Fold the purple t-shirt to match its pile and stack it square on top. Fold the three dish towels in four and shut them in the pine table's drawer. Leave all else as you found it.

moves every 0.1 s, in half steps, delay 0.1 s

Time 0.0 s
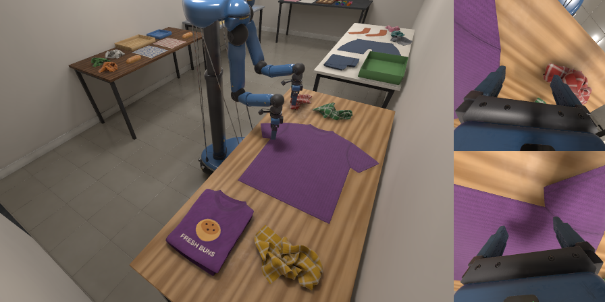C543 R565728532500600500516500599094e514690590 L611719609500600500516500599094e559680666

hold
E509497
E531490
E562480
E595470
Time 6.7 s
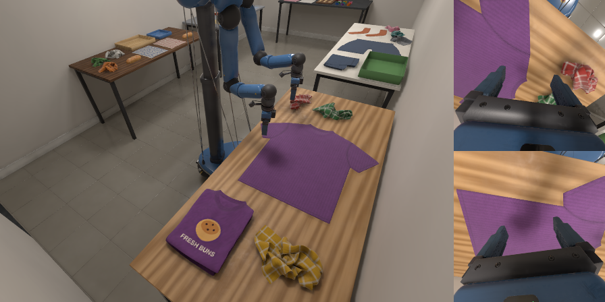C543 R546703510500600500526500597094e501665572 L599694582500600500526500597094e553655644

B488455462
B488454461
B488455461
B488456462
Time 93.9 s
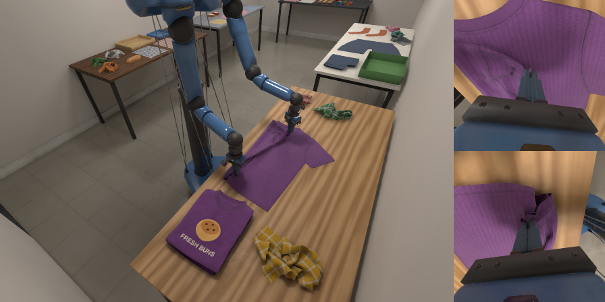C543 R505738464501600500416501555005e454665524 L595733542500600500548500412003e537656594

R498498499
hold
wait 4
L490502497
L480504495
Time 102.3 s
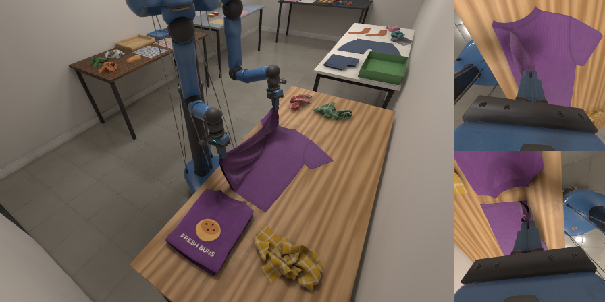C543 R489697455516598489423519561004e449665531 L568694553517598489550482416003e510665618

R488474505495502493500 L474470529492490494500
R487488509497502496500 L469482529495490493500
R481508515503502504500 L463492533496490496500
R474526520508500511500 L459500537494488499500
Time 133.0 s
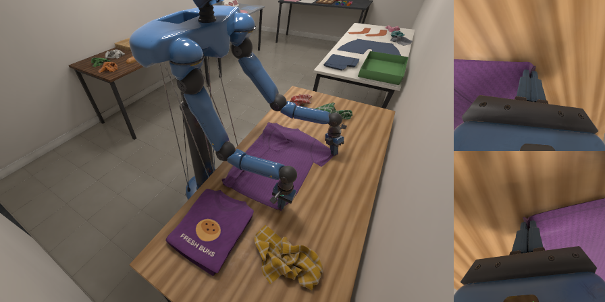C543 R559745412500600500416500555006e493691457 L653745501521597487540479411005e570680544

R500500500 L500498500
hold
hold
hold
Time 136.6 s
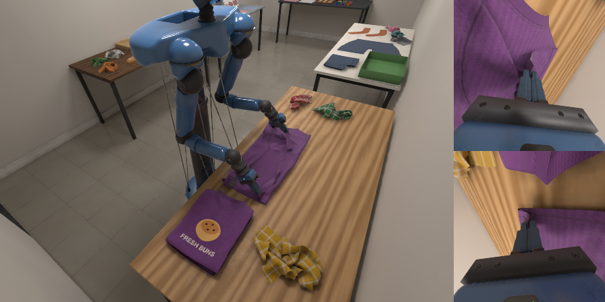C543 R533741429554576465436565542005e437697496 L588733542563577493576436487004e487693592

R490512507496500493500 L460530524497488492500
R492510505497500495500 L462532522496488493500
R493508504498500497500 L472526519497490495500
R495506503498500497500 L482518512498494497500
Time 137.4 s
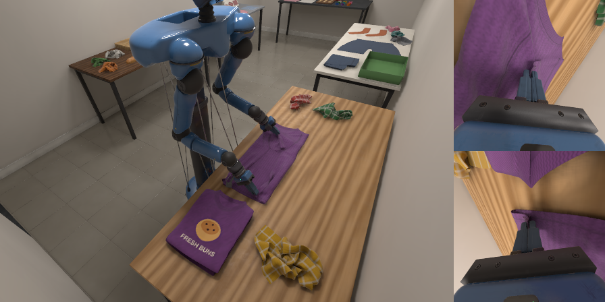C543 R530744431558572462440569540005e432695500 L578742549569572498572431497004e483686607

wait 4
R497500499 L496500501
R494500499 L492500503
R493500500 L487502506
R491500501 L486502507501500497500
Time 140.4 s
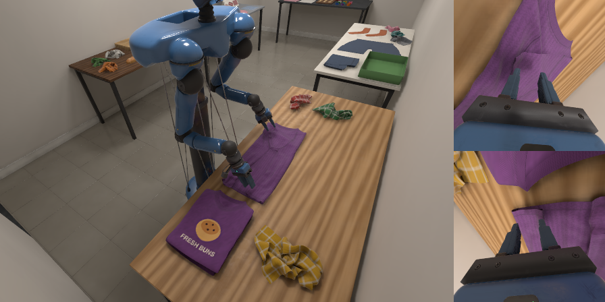C543 R521730434539588474434547559039e438698496 L566730550549587493587451503039e476684604

R499478498511506510500 L501480494494498513500
R499484498509504506500 L501488497497500509500
R500492500505502504500 L502494499
hold
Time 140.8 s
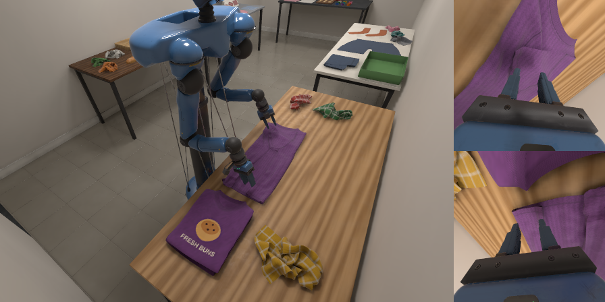C543 R521726433532592479433538564039e443699492 L566726549541591490591459505039e475686598

hold
hold
R500498500 L500498500
R500490500e498492501 L500490500e500492500
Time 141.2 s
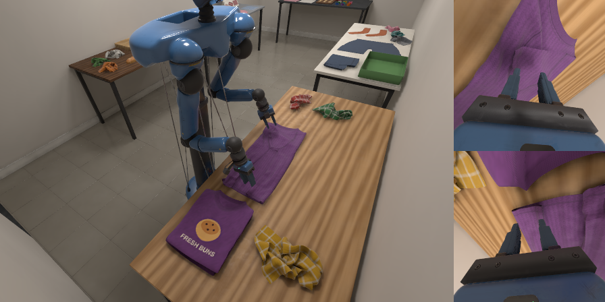C543 R521726434531593479433537565039e444699492 L566726549541591490591459505039e476686598

R500476500e498476501 L500476500e500476500
R500462500e500462500 L500462500e500462500
R500450500e502458499 L500450500e502458499
R500446500e503458498 L500446500e502460499
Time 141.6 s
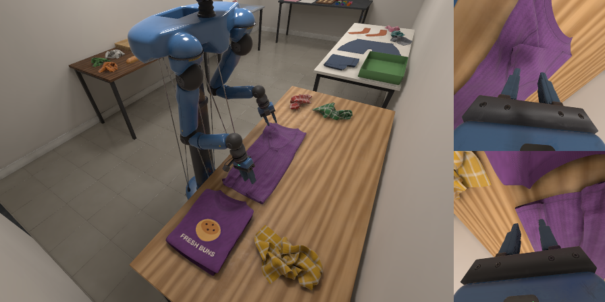C543 R521719434531593479433537565039e444695492 L566719549541591490591459505039e476682598

R500452500e502460499 L500452500e499460498
R500460500e498460501 L500460500e499460498
R500462500e498460501 L500462500e500460500
R500464500e498460501 L500464500e498460501
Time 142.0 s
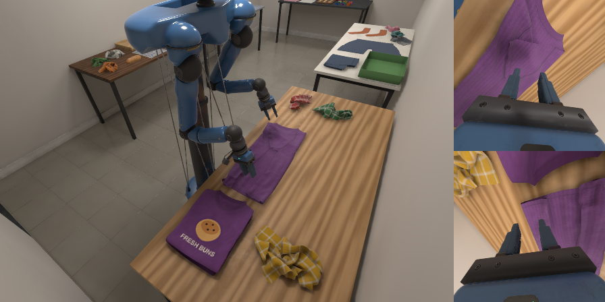C543 R521708434532593479433537565039e444683491 L566708549541591490591459505039e476670597

R500472500e495460503 L500472500e497458502
Re495474503 Le497474502
hold
hold
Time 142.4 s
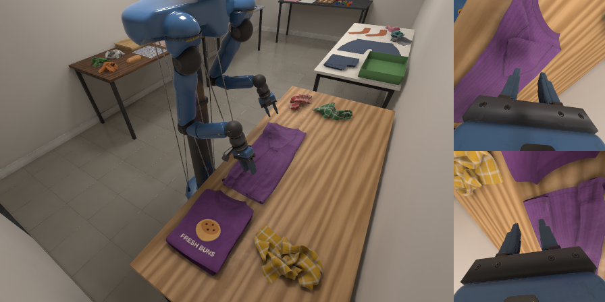C543 R521705434532593479433537565039e444677492 L566704549541591490591459505039e476664598

hold
hold
B499501499
B498500492
B496499478
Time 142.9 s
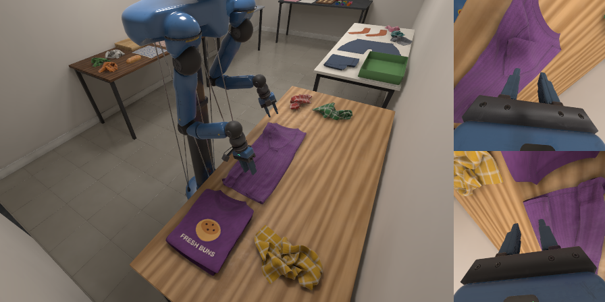C543 R521704434531593479434537565039e443678492 L566704549541591490591459504039e476664598

B493497462
B490497450
B488496441
B487496434
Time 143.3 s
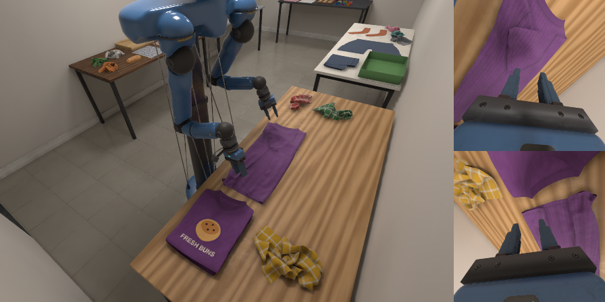C543 R508704430529593476441537571039e436678496 L564705540540591486591459495039e479664598

B486496432
B487496434
B489496440
B491497450
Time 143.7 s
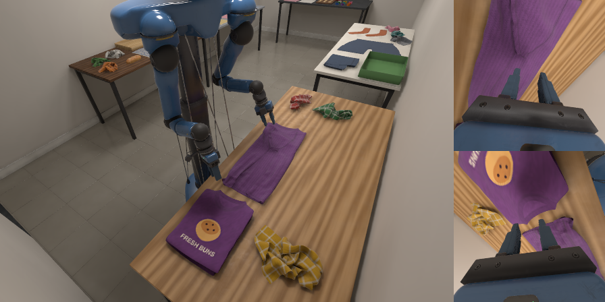C543 R478704427524593471457537582039e423678506 L556704523536591478588459476039e486665597

B493498462
B495499476
hold
L502500501
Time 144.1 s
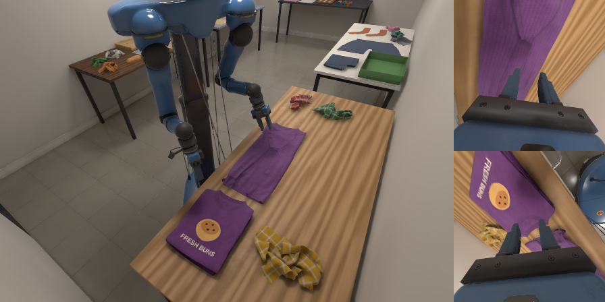C543 R461704428520593468467537587039e416678514 L551704513533591474585459466039e490665596

hold
hold
hold
hold
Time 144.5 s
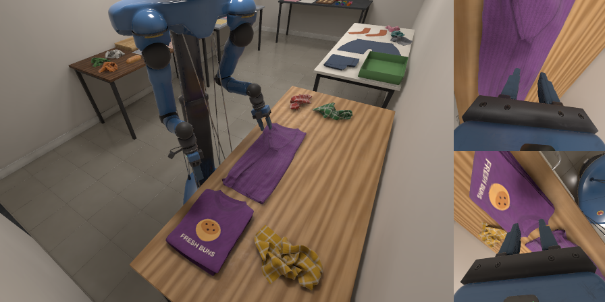C543 R462704428520593468467537587039e416678514 L551704514533591474585459466039e490664596

hold
hold
hold
L501500498
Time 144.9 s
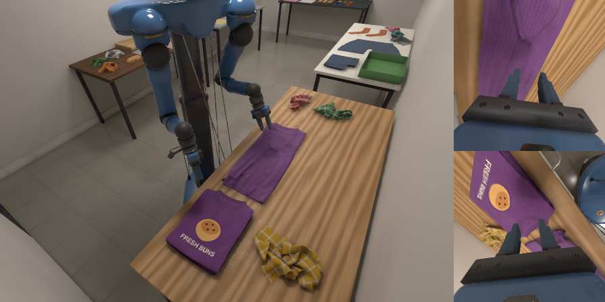C543 R461704428520593468467537587039e416678514 L551704514533591474585459466039e490664596

R505504503503504499500 L497504486503506499500
R509510508503508499500 L493510472504514500500
R514514511504512500500 L492514460506522501500
R518518513506514499500 L492516453507528500500
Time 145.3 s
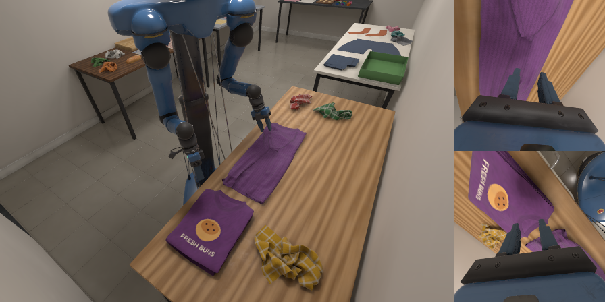C543 R463705429519593468470536588039e416678513 L550705511532591474583460461039e493666595

R520518513507514497500 L490518447507530500500
R519518514508516498500 L489520446509528501500
R519520514507516500500 L489520446509528501500
R519520514506516499500 L490518447509530501500
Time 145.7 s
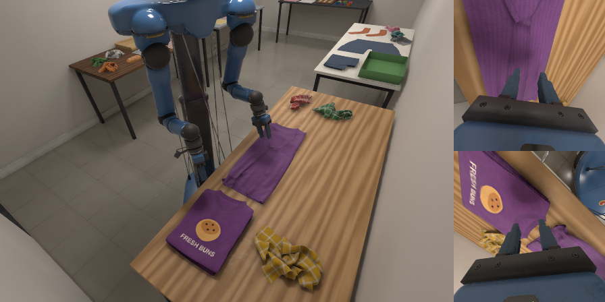C543 R467710432516595471482531593039e414678511 L548710498525593473570464439039e504673584

R519518514507516497500 L490518447509530501500
R519518514508514498500 L490518447507530500500
R519518514507514500500 L489518449507528500500
R521518515506516499500 L489518449508528502500
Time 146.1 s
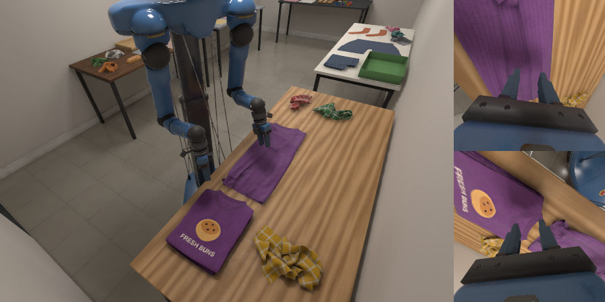C543 R471714435514596474493527596039e414678510 L546714487520595474556468424039e508676576

R521518515507516497500 L489518449508528502500
R519518514508514498500 L489518449509530501500
R518520516507514500500 L489518449507530500500
R519518514506516499500 L490518447507528500500
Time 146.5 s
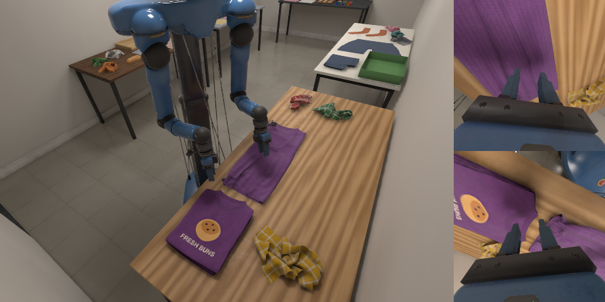C543 R476719439512597478506521598039e414678507 L543719474513597477535474410039e514679561

R519518514507516497500 L489518449509528501500
R521518515508516498500 L489518449509528501500
R521518515508516498500 L491518450507530500500
R519518514506514499500 L489518449507530500500
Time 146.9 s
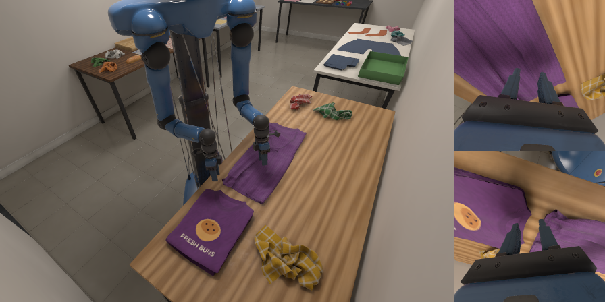C543 R480723442510598481517517597039e415679505 L541723464508598481517480404039e517680551

R518518516506514499500 L489518449509528501500
R518518516508516498500 L491518450509528501500
R519518514508516498500 L491518450507528500500
R521520515506514499497 L491518450507528500497
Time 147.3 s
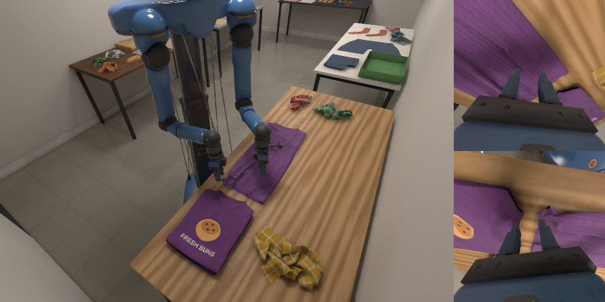C543 R484727445509598485529512595039e417679503 L539727452504599487495487401039e520678538

R521518515506514499500 L491518450509530501497
R521518515508516498500 L491518450508530502500
R519518514508516498500 L492516448506528501500
R519518514507516497500 L492516448507528500500
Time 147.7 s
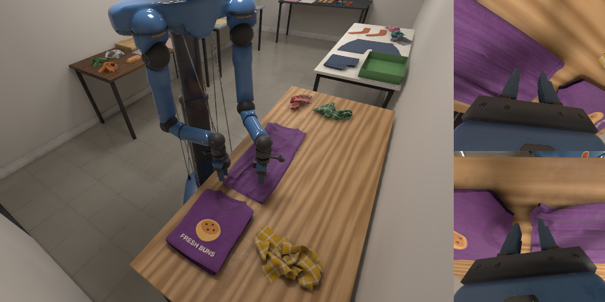C543 R489731448508599489540507591036e419679500 L537732441501600492472493404039e522675524

R521518515507516497500 L491518450507528500500
R519518514507514500500 L490516452507528500500
R514514511506510499500 L493512463506522499500
R509508508503508499500 L495508474503514499500
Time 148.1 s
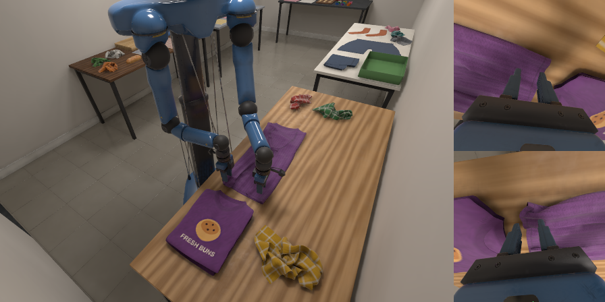C543 R494735452508599493551502586036e422679499 L535736430500600499452499412036e523668509

R506502506 L498504487502508501500
hold
hold
R500500500501500498500
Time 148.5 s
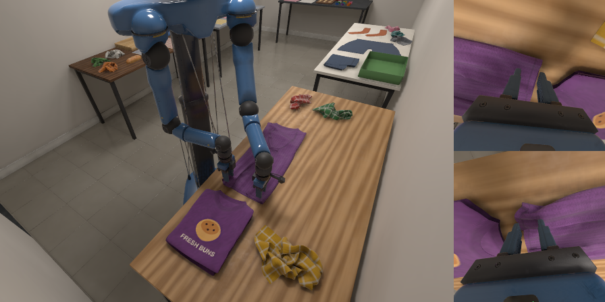C543 R495737453508599494554500584036e422680498 L535737426500600500446500416036e523665504

hold
hold
hold
hold
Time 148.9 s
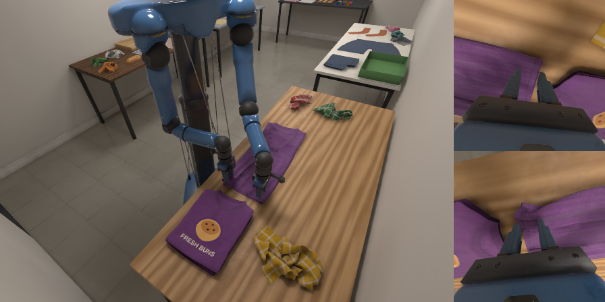C543 R495737453509599495554500584036e422680498 L535737426500600500446500416036e523665504

hold
L498500499
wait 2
L500498500
hold
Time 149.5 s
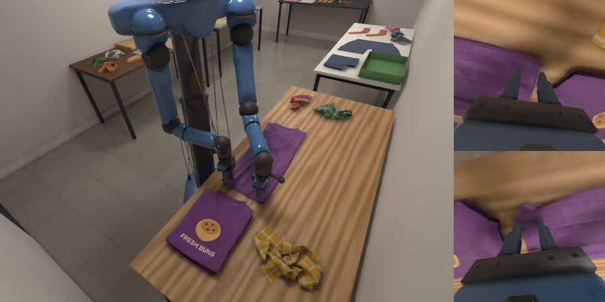C543 R495737453509599495554500584036e422680498 L534737426500600500446500416036e523665504

R500502500 L500502500
R503508499501500503500 L501508503
R506514499502500504503 L501516503500500500503
R508520498502500504500 L501522503
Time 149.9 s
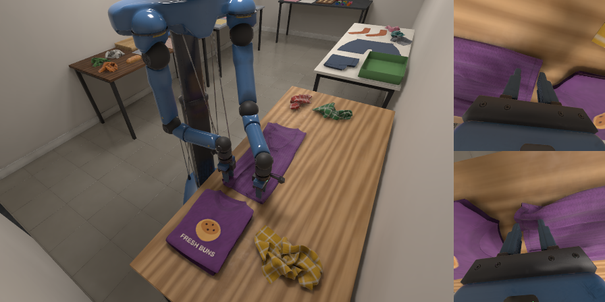C543 R496738452508600495554500584036e423680498 L535738426500600500446500416036e523665504

R508522498501500506504 L501524503500500500504
R510522499503500507500 L501524503
R507520500 L499520502
R506514499501500503500 L499514502
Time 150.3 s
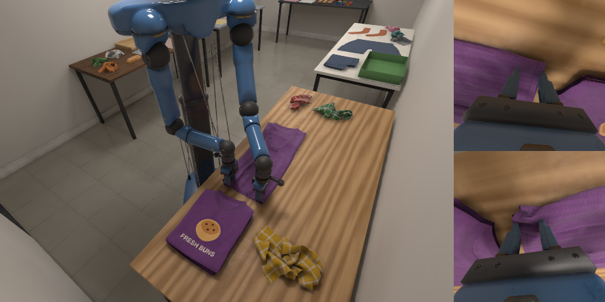C543 R498743452504600497554500584040e427680495 L535744427500600500446500416040e524664503

R503508499501500503500 L499508502
hold
R500500500
hold
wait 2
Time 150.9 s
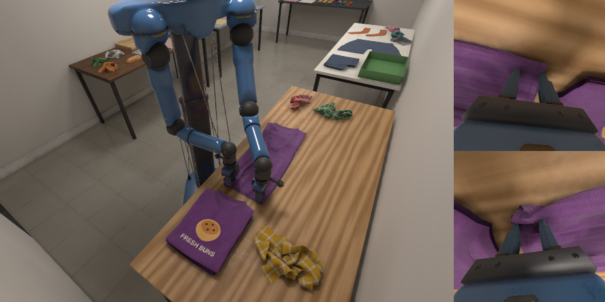C543 R498745452502600498554501584040e428679494 L535745427500600500446500416040e524664503

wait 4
L500502500
R500504500 L500504500
R501506498 L500506500
R501504498 L500508500
R498504499 L500508500
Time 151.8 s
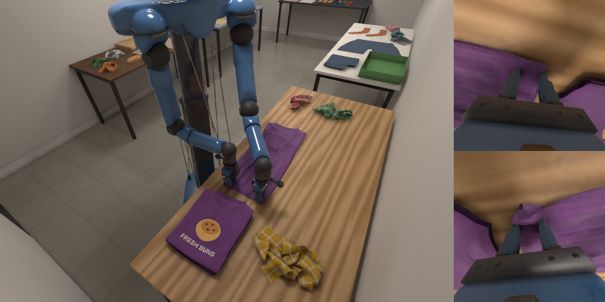C543 R498745452502600498554501584040e429679494 L535746427500600500446500416040e524663502

L500506500
R499502502 L499506502
L499508502
R500504500
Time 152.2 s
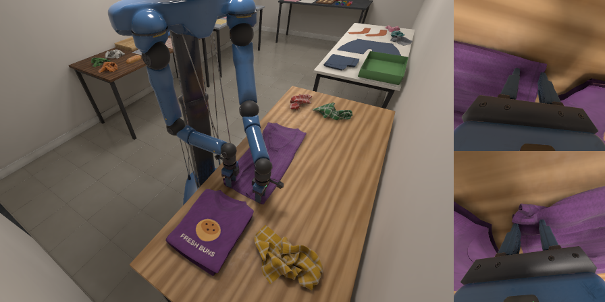C543 R498746452502600498554501584040e429679494 L535747427500600500446500416040e524663502

L499506502500500500500
R501502498500500500494 L499506502500500500494
R501502498 L499508502
R500504500
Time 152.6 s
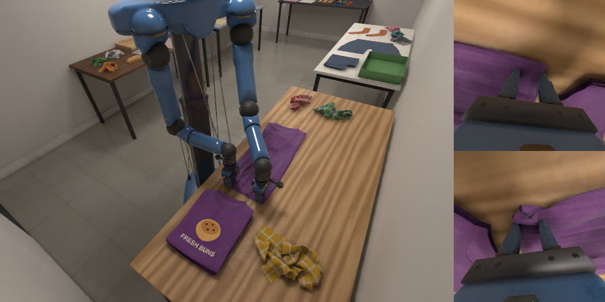C543 R498746452502600498554501584040e429679494 L535747427500600500446500416040e524663502

L501506503
R501504498
L501508503
R500502500500500500495 L501508503500500500495
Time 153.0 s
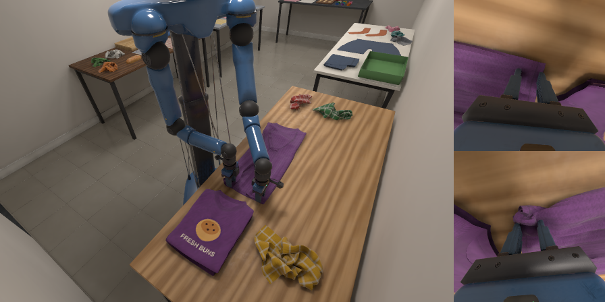C543 R498747452503600498554501584034e429679494 L534747427500600499446500416034e524663502

R500504500
hold
hold
R499504497500500500495 L501508503502500501494
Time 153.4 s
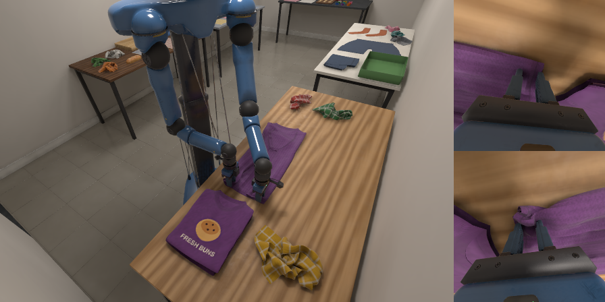C543 R498747452503600498554500584029e429679494 L534747427500600499446499416029e524663502

hold
hold
R498506499
R498506499500500500494 L501508503501500498494
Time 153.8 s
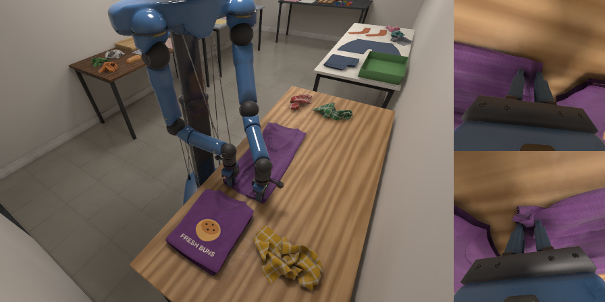C543 R498747452503600498554500584025e429679494 L535747427500600499446499416024e524663502

hold
R498504499
L499508502502500501500
R498506499499500502495 L499508502502500501495
hold
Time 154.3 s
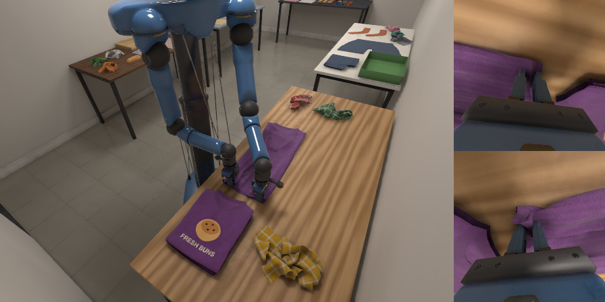C543 R498747452503600498554500584015e429679494 L534747426500600499446499416015e524663502

R498504499
hold
R498506499500500500495 L500508504502500501494
hold
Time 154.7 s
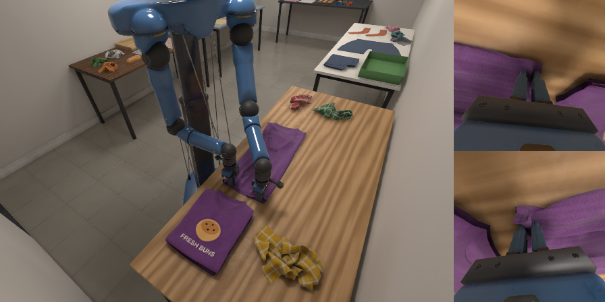C543 R498747452503600498554500584010e429679494 L534747426500600499446499416010e524663502

R498504499 L501508503
hold
R498506499501500503497 L501508503501500498497
R498506499501500503497
hold
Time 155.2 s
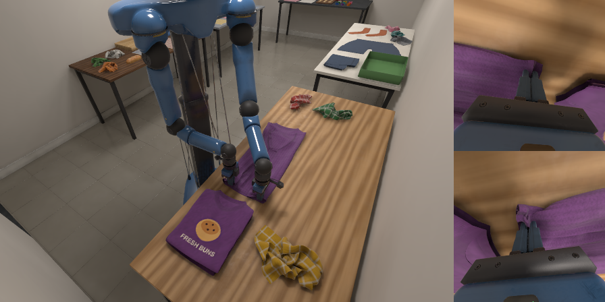C543 R498747452503600498554500584007e429679494 L535747427500600499446500416006e524663502

R498506499500500500500
hold
L499510502502500501490
hold
L501508503
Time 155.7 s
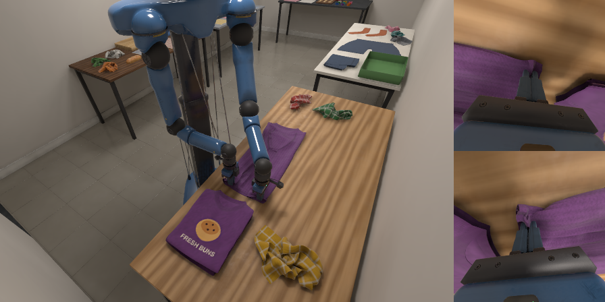C543 R498747452503600498554500584006e429679494 L535747427500600499446500416005e524663501

hold
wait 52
R500498500497500501500 L500500504500500500500
R498488503 L503488507499500502500
R499476506494500501500 L505474508498500503500
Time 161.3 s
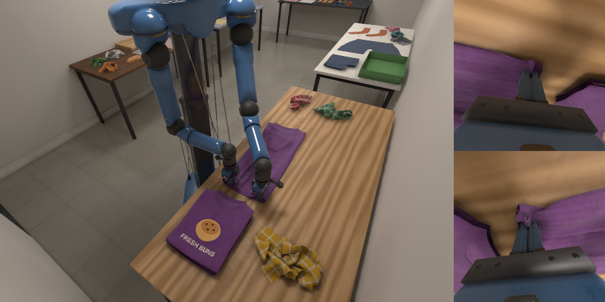C543 R498746452503600497554501584006e428680495 L535747427500600499446499416005e524665504

R499466509493500500500 L506462509495500504500
R501462514493500500500 L509462512493500503500
R504462517491500499500 L510462514493500503500
R506462518491500499500 L509462515495500504500
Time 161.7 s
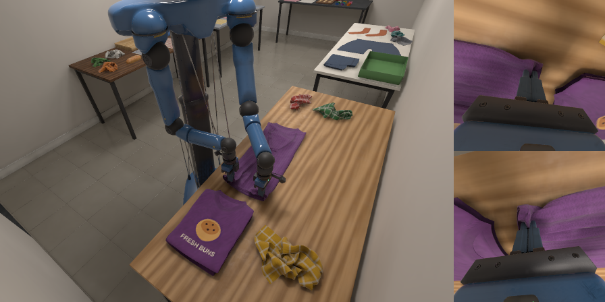C543 R498740454502600493554505584006e426680496 L536740429497600496446495416005e524668509

R507466519493502500500 L511466516495500504500
R507474516493500500500 L510476514496500502500
R504482512 L508484510
L504492505499500502500
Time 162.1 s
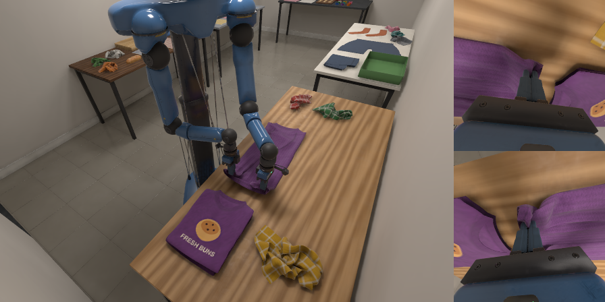C543 R499732458503599486554510584006e424680497 L539732432495600492447490416005e525671515

R502498501
hold
hold
hold
hold
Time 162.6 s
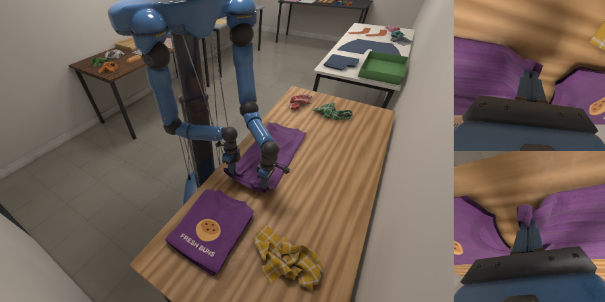C543 R500732458503599486554510584006e424680497 L539732433494599491447490416005e525671516

hold
R501492503497500501500 L503492502
R503484507 L507482504497500501500
R503476511497502501500 L510474506
R504470512496502502500 L514470508496500502500
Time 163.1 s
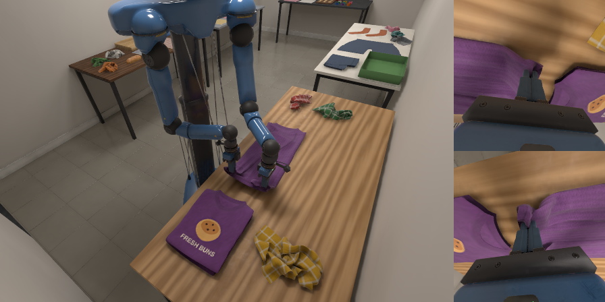C543 R500728460502599484554512583006e424680497 L540728433494599490447488416005e525672517

R506470513496500502500 L514468511496500502500
R506468513496500502500 L513468510496502502500
R506468513496500502500 L514468508496502502500
R505470510496500502500 L515470507496500502500
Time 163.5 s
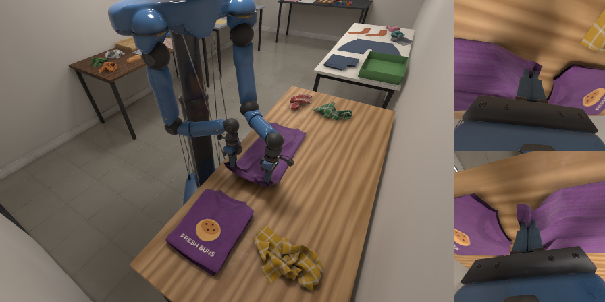C543 R502721462501598481554516583006e426680496 L544721435492599487446485417005e526672519

R504476509 L511476505
R503484507499500502500 L507484504499500502500
R501492503
L500498500
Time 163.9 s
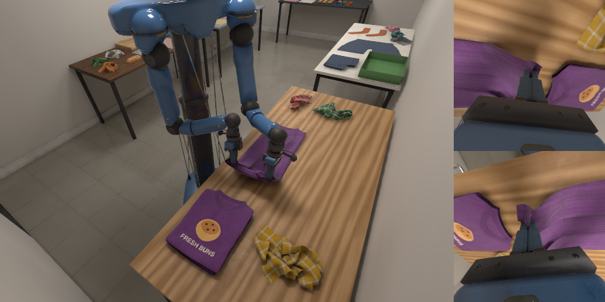C543 R502718464500598480554517582006e428680496 L545717436491599486447483417005e527673520

hold
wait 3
B498503500
B495510500
L501498503 B492518500
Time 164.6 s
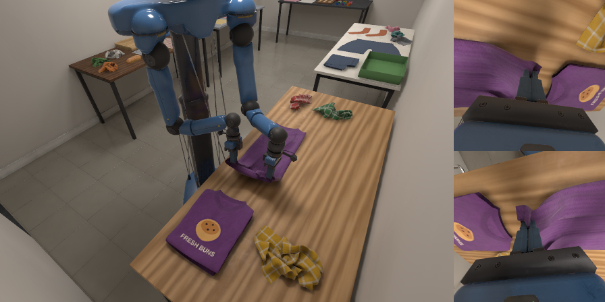C543 R502718464500598480554517582006e428680496 L545717436491599486447483417005e527673520

B489525501
B485532501
B483537501
B481540500
